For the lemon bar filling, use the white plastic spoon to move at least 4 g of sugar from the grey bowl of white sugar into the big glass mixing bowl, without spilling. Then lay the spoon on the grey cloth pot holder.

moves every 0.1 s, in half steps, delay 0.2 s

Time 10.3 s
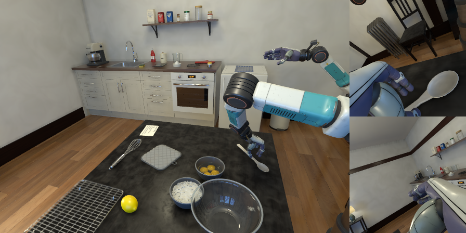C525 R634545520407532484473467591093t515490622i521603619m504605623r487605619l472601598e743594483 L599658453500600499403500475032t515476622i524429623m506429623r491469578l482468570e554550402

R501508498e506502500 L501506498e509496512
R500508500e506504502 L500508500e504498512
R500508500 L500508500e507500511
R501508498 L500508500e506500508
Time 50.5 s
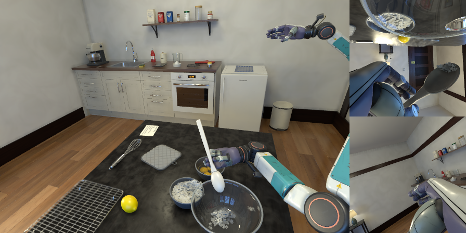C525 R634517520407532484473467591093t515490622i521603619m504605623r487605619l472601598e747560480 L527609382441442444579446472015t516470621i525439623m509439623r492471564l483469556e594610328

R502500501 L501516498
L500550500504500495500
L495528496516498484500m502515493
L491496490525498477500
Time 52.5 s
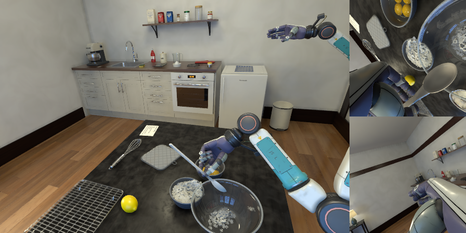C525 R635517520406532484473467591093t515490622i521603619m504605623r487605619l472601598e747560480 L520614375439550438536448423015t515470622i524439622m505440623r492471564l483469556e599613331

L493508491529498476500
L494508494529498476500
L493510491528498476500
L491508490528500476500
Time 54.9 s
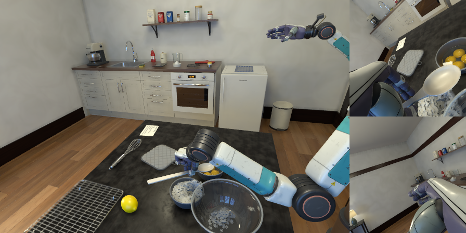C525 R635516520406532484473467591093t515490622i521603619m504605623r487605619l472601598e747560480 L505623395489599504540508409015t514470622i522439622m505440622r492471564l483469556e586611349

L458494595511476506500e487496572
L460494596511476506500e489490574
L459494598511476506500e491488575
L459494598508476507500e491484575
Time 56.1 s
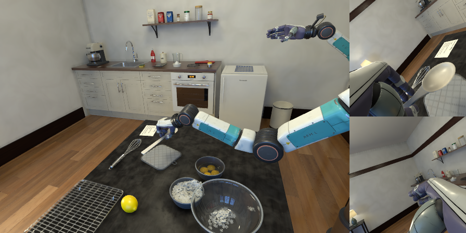C525 R634517520407532484473467591093t515490622i521603619m504605623r487605619l472601598e747560480 L479620456474595515576530443015t515470622i522439622m504440622r492471564l483469556e579597395

L472496567507484505500
L484496541
hold
hold
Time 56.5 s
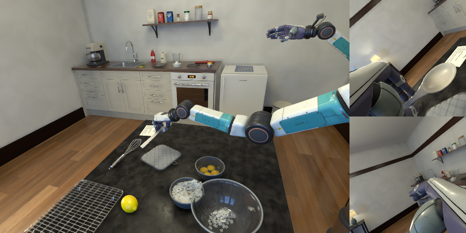C525 R634517520407532484473467591093t515490622i521603619m504605623r487605619l472601598e747560480 L474619469470594516581534452015t514470622i522439622m504440622r492471564l483469556e576586405

hold
hold
L501498498
R498502499 L498504499
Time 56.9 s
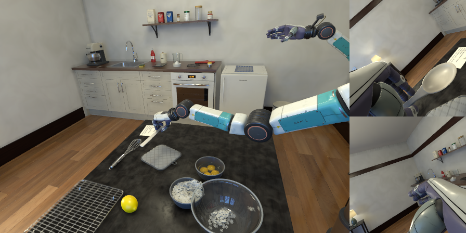C525 R635517520406532484473467591093t515490622i521603619m504605623r487605619l472601598e747560480 L474619469470594516581534452015t514470622i522439622m504440622r492471564l483469556e576586405

R498514499e499514502 L498514499e499516497
R500528500e499528502 L501526498e498536495
R500540500e499540504 L503542499e498548495
R500548500e502546501 L500548500e496548494
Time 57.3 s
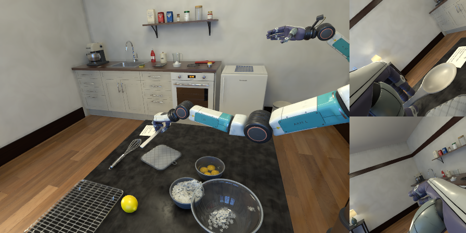C525 R634520520407532484473467591093t515490622i521603619m504605623r487605619l472601598e747563480 L474623469470594516581534452015t514470622i522439622m504440622r492471564l483469556e576590404

R502552501e504548501 L500552500e496548494
R504544501e504544501 L502544501e497548497
R502538501e503540503 L502540501e499548497
R501538498e501540504 L500538500e498546499
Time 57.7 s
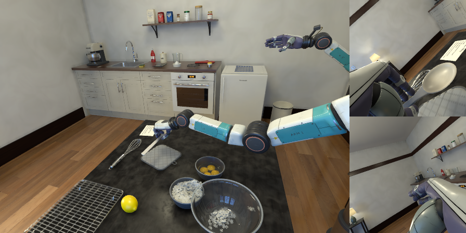C525 R634531520407532484473467591093t515490622i521603619m504605623r487605619l472601598e748573481 L474634469470594516581534452015t514470622i522439622m504440622r492471564l483469556e575600403

R501540498e501542504 L499538497e498548499
R501538498e501542504 L501536498e499548497
R500534500e500538506 L500536500e497546497
R500534500e500538506 L500536500e496546499
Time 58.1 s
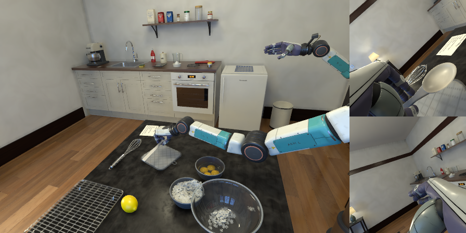C525 R634540520407532484473467591093t515490622i521603619m504605623r487605619l472601598e748582482 L474643469470594516581534452015t514470622i522439622m504440622r492471564l483469556e575611403

R501538498e501542504 L500538500e498548499
R503538499e501542504 L502538501e497550497
R503530499e499540508 L500528500e497550497
R501518496e497530509 L501516498t502471487m501517491e497542497
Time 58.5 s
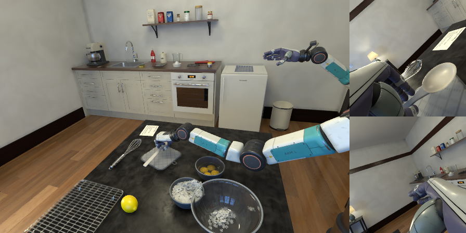C525 R634548520407532484473467591093t515490622i521603619m504605623r487605619l472601598e748591483 L474651469470594516581534452015t514470622i522439622m504440622r492471564l483469556e574621402

L501502498e497520497
Le497502497
R503500499 Lm497515492
L502502501
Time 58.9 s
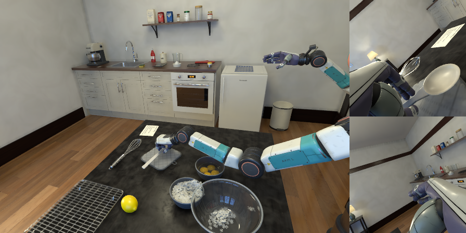C525 R634550519406532484473467590093t515490622i521603619m504605623r487605619l472601598e747595484 L474653469470594516581534452015t513470622i523441622m510440622r492471564l483469556e573627401

hold
R500500500 L500504500500498500500t505471487i498512496m496517491
L491516507499490502500
L486528514499486504500t506471488m498518491
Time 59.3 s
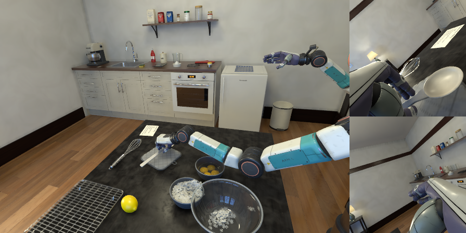C525 R635550520406532484473467591093t515490622i521603619m504605623r487605619l472601598e747595484 L474653469470594516581534453015t512470621i523441622m507439623r492471564l483469556e573627402

L489528513499488502500
L494522506499492502500
L497516501
L499514502
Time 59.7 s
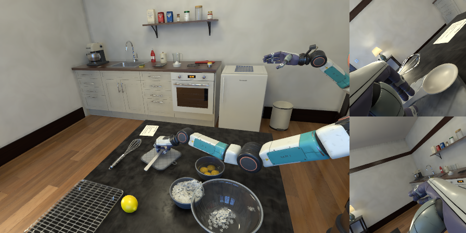C525 R634550520407532484473467591093t515490622i521603619m504605623r487605619l472601598e747595484 L471659472467594512584535460015t514470622i522440622m506440622r492471564l483469556e573623406

hold
hold
L501500498
hold
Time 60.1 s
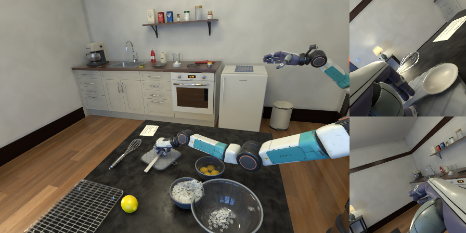C525 R634550520407532484473467591093t515490622i521603619m504605623r487605619l472601598e747595484 L471661472467593512584535460015t514470622i522440622m506440622r492471564l483469556e573622406

hold
L501502498
Lt503479492i499510497m499512494r500500499
L503504499t501494498i500503499m500504498
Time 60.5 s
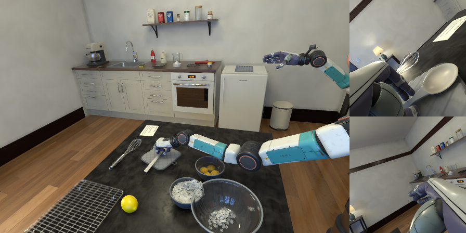C525 R635550520406532484473467591093t515490622i521603619m504605623r487605619l472601598e748595484 L471661472467593512584535459015t514470622i522440622m506440622r492471564l483469556e573623406

L500504500t500501500i500499500m500499500r499500500l499500500
Lr499500500l500500499
L499502497t500501501r500500499l501500500
Lt500502500i500500499m500500499r501500500l501500500
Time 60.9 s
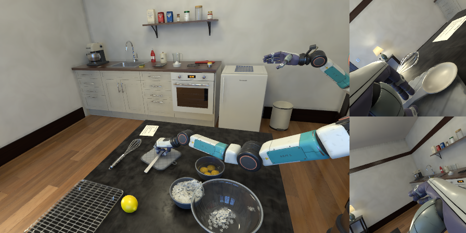C525 R634550520407532484473467591093t515490622i521603619m504605623r487605619l472601598e747595484 L471661472467593512584536460019t514471621i522438622m506438623r491471565l482469556e573623406

L501504498t500504500i500497500m500498499
Lt500508500i500492500m500492500r500500503l500500505
R503500499 L502504501i501490500m500492500r499499506
Li501494501m500495501l500499507
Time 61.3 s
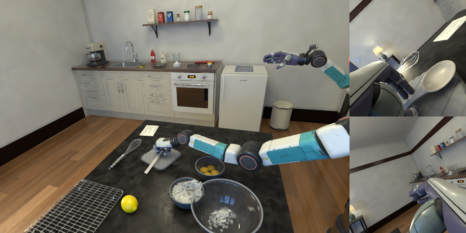C525 R634550520407532484473467591093t515490622i521603619m504605623r487605619l472601598e747595484 L471661472467593512584536460022t515472621i522434622m506435622r492472565l483469557e573623406

L502498501t500508501i501496500m500497500l500500507
L502478501t500512501i501495500m500495500r500498505l500499508
L502456501t501516501i500492500m500492500r500498505
L503440499t500511500i500490500m500489500r500499503l500498506
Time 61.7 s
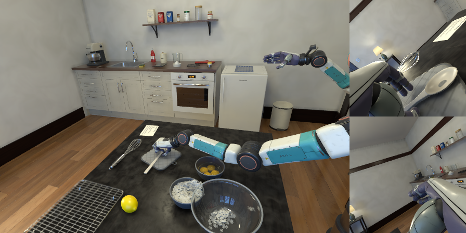C525 R634551520407532484473467591093t515490622i521603619m504605623r487605619l472601598e748595484 L471659472467594512584535460037t515479622i523427623m506428622r491470572l482469565e573623406

L503432499t500507500i500489500m500489500r500500502l500499502
L503424497t500504500i500491500m500490500r500500502l500499502
R500498500 L504416495i500495500l500500502
L506408494
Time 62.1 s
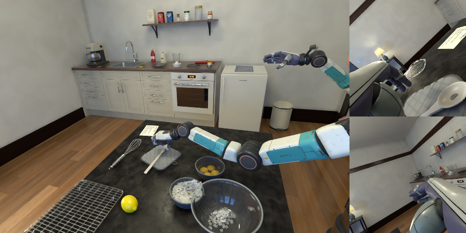C525 R635550520407532484473467591093t515490622i521603619m504605623r487605619l472601598e748595484 L472645472467593512584535460061t515491622i524414623m506415623r491469577l482468569e573622407

L506400494
L508398494
R502500501 L509410499
L504446499
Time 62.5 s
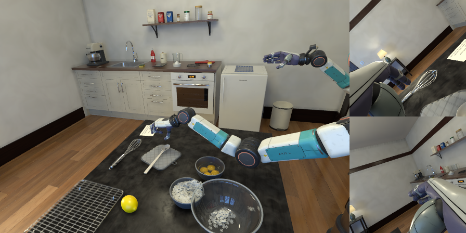C525 R634550520407532484473467591093t515490622i521603619m504605623r487605619l472601598e747595484 L473624470466593512584536460065t515492622i524412623m506412623r491469578l481468571e571618409

hold
hold
R500500500 L501500498
hold
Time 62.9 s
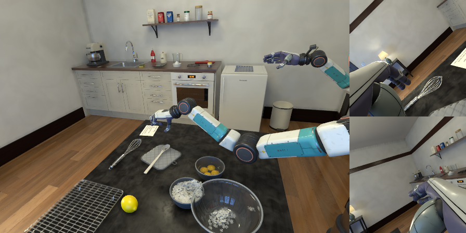C525 R634550520407532484473467591093t515490622i521603619m504605623r487605619l472601598e748595484 L474618471467594512584535460065t515492622i524412623m506412623r491469578l481468571e570615410

R499498497
hold
hold
hold
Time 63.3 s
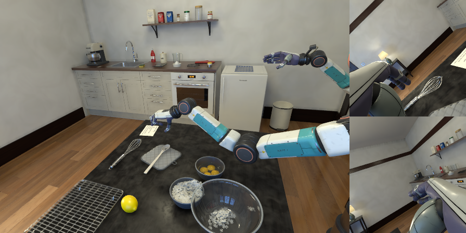C525 R634550520407532484473467591093t515490622i521603619m504605623r487605619l472601598e747595484 L474618470467593512584535460065t515492622i524412623m506412623r491469578l481468571e570616410

R500500500
hold
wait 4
L501498498
hold
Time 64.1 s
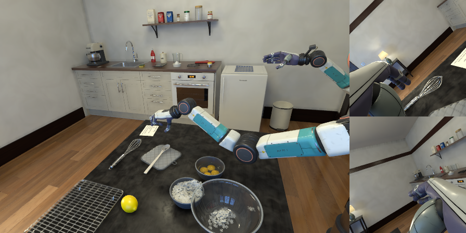C525 R634551520407532484473467591093t515490622i521603619m504605623r487605619l472601598e747595484 L474618471467593512584535460065t515492622i524412623m506412623r491469578l481468571e570616410

R500500500 L500500500
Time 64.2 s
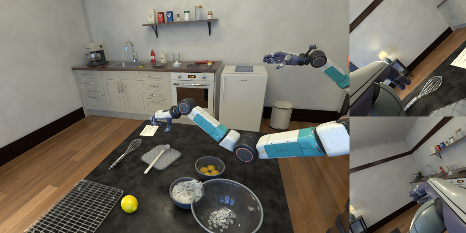C525 R635550520406532484473467591093t515490622i521603619m504605623r487605619l472601598e748595484 L474618471467593512584535459065t515492622i524412623m506412623r491469578l481468571e570616410

R498500499 L499498497
L499498497
R500498500
hold
hold
L502498501
hold
hold
hold
hold
hold
hold
hold
hold
hold
hold
hold
hold
L501498498
hold
L501500503
L501498503
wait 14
R499498496
hold
R498500499 L498500499
R498500499 L498500499
hold
hold
R500498500
hold
R503500499 L502500501
hold
hold
hold
hold
hold
hold
hold
hold
hold
hold
hold
hold
R500498500 L500498500
R501498503 L501500503
L501498503
R503498499
hold
R501500498
hold
R499500497 L499498496
hold
L501500498
hold
hold
hold
hold
hold
hold
hold
hold
R500498500 L500500500
R497498501 L499500497
L499498497
hold
hold
hold
L502498501
hold
R503500499
hold
hold
hold
hold
hold
hold
hold
hold
hold
hold
hold
R500500500 L500500500
R502500501 L501500503
hold
hold
L500498500
hold
L499498496
hold
hold
R500498500 L500500500
hold
hold
hold
hold
hold
hold
hold
hold
hold
R498500499 L499498497
hold
hold
hold
hold
R503498499
hold
L502500501
hold
hold
hold
hold
hold
hold
hold
hold
hold
R500500500 L500498500
R502500501 L501500503
L501498503
done
